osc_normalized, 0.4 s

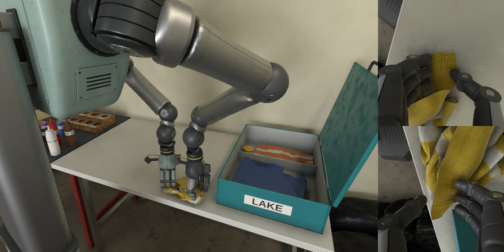R 371 -160 51, 2 -7 -100, 98 18 1, 44, tips 0 -32 145, 23 30 147, 0 30 147, -23 30 146. L 380 -2 18, -1 -2 -100, 78 62 -2, 27, tips 0 23 145, 23 -22 146, 0 -22 147, -23 -22 146. Base. Camera -212 -578 648, 72 56 -41, 61 -79 -1

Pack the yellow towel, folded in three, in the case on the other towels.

[0.008, 0.003, -0.003, 0.000, 0.000, 0.000, 0.33, 0.000, 0.010, 0.000, 0.000, -0.011, 0.000, 0.000, -0.013, 0.000, 0.000, -0.010, 0.000, 0.001, 0.005, -0.002, 0.000, 0.000, 0.000, 0.56, 0.000, -0.004, 0.003, 0.000, 0.009, 0.000, 0.000, 0.012, 0.000, 0.000, 0.010, -0.001, 0.000, 0.000, 0.000]
